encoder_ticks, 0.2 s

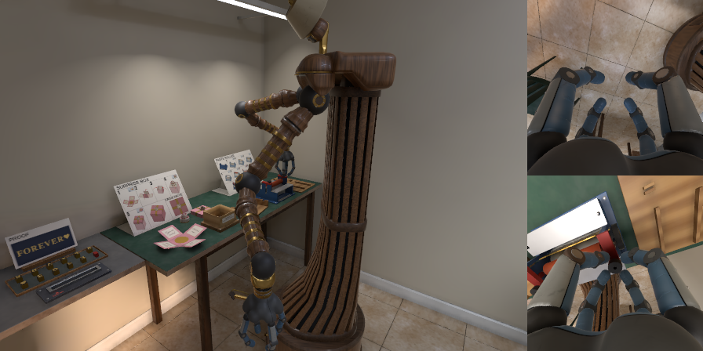R joints 20 80 128 116 -62 -62 43, 204 -648 157, 0 0 -100, -99 16 0, 35, tips 0 -28 179, 27 0 179, 0 27 178, -27 0 179. L joints 15 41 101 81 -42 -76 13, 257 738 -3, 0 0 -100, 52 -86 0, 59, tips 0 40 179, 39 0 179, 0 -39 179, -39 0 179. Torso joints 575. Base. Camera 190 1549 826, 8 -95 -30, -100 -8 0
2277,2958,3501,3366,1343,1340,2534,35,0,-28,179,27,0,179,0,27,178,-27,0,179,2223,2519,3201,2971,1571,1183,2197,59,0,40,179,39,0,179,0,-39,179,-39,0,179,575,0,0,2048

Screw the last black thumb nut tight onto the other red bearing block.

2238,2902,3464,3368,1375,1273,2264,36,0,-28,179,27,0,179,0,27,179,-27,0,179,2224,2519,3201,2970,1571,1183,2197,59,0,40,178,40,0,178,0,-39,178,-40,0,178,575,0,0,2048
